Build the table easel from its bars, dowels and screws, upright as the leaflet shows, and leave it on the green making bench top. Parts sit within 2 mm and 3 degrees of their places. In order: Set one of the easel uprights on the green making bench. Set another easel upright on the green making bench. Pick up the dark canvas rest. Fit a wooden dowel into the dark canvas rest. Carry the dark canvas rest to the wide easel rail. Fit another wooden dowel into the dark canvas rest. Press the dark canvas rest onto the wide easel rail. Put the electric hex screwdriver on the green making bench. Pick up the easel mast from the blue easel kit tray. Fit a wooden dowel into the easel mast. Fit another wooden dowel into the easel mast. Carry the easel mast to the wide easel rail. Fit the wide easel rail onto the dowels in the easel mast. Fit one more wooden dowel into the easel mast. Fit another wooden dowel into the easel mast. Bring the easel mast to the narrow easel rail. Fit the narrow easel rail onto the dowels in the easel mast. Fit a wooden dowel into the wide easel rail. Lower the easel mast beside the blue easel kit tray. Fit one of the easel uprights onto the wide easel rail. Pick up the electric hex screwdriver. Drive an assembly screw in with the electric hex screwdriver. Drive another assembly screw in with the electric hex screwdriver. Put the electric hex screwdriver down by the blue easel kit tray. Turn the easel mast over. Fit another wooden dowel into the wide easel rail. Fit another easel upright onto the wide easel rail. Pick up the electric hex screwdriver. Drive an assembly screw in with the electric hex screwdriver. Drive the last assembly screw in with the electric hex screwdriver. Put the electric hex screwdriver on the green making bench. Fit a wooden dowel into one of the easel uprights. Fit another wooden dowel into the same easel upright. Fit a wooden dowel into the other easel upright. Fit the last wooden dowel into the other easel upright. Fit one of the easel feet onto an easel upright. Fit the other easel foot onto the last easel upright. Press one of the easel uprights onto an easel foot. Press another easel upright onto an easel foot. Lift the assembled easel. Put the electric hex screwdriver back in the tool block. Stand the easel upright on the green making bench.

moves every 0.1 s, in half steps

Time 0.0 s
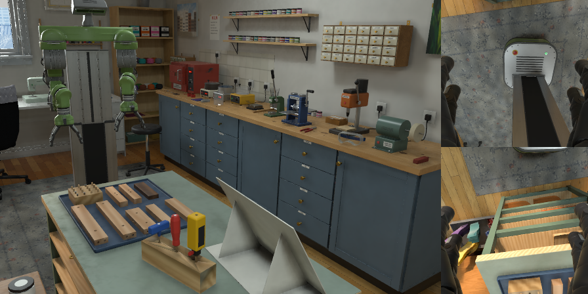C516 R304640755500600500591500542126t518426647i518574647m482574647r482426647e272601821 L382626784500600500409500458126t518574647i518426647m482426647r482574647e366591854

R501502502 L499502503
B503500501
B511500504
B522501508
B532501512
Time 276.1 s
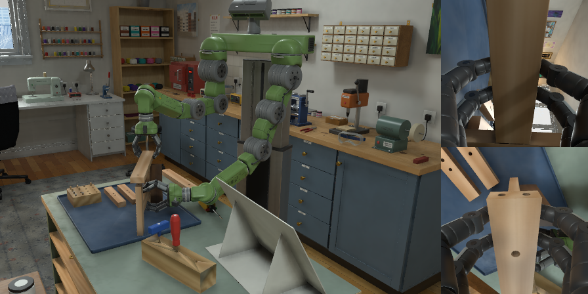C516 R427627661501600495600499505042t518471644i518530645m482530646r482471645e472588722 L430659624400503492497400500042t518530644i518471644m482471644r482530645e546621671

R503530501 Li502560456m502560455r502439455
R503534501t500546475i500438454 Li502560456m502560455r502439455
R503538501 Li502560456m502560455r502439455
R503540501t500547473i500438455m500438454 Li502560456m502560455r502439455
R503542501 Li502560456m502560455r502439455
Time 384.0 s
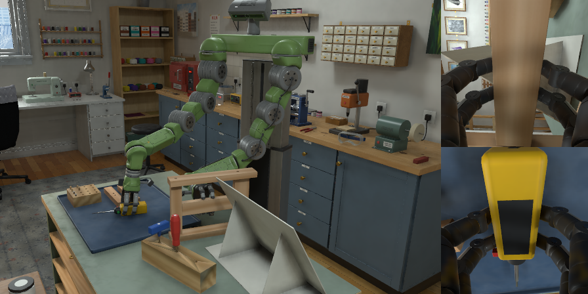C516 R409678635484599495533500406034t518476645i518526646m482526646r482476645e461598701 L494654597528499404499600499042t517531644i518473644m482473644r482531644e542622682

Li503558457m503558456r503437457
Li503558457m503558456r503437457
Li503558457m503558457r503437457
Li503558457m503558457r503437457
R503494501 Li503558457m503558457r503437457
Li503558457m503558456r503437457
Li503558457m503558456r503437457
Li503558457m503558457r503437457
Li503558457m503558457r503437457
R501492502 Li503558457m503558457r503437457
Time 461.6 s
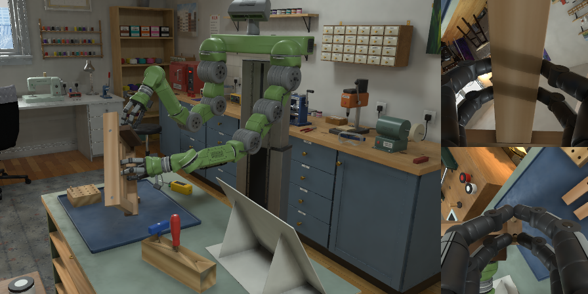C516 R408593656460576449508558581000t519493646i518506646m482510646r482490646e469603725 L415624601401516498492444417042t518531643i518472644m482472644r482531645e534608655

R504504498 Li502559458m502559457r502438456
R505506498 Li502559458m502559457r501438456
R505504498 Li502559458m502559457r501438456
R506500499 Li502559458m501559457r501438456
Li501559458m501559457r501438456
R505498502 L503490503503500501500i501559458m501559457r501438456
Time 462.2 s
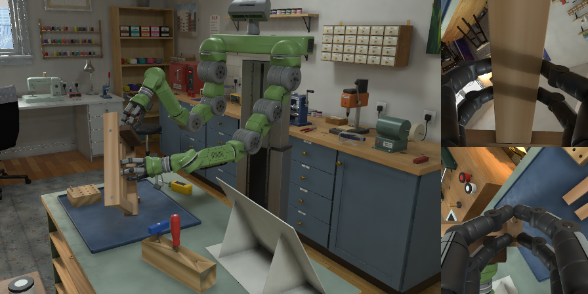C516 R408594655460576449508558581000t519493646i518506646m482510646r482490646e469604725 L415624601401516498492444417042t518531643i518472644m482472644r482530645e534608655

Li501559458m501559457r501438456
Li501559458m501559457r501438456
Li501559458m501559457r501438456
Rt500498500i500501499m500499499r500501499 Li501559458m501559457r501438456
Rt500494501i500507501m500504500r500497500 L505492502i501559458m501559457r501438456
Rt500492501i500510501m500506500r500495500 Li501559458m501559457r501438456
Rm500506501r500495501 Li501559458m501559457r501438456
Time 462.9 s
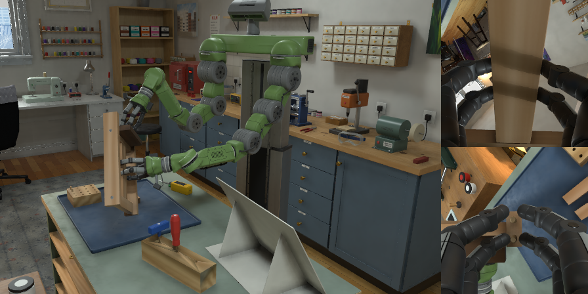C516 R408595655461577449508558581011t519486647i518513647m482514646r482486646e469604725 L415624601401516498492444417042t518531643i518472644m482472644r482530645e534608655

Li501559458m501559457r501438456
Rm500501500r500498500 Li501559458m501559457r501438456
Li501559458m501559457r501438456
Li501559458m501559457r501438456
Li501559458m501559457r501438456
Li501559458m501559457r501438456
Li501559458m501559457r501438456
Li501559458m501559457r501438456
R503496503 Li501559458m501559457r501438456
R502492505 Li501559458m501559457r501438456
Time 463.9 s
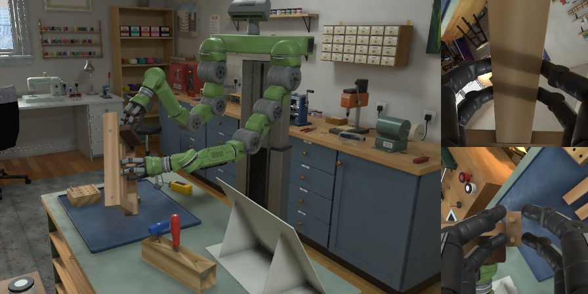C516 R408594655460576449508558581016t519484647i518516647m482516646r482484646e469604725 L415624601401516498492445417042t518531643i518472644m482472644r482530645e534608655

R503484512 Li501559458m501559457r501438456
R502474519 Li501559458m501559457r501438456
R498468525 Li501559458m501559457r501438456
R491464530503498501500 Li501559458m501559457r501438456
R479472531505498502500 Li501559458m501559457r501438456
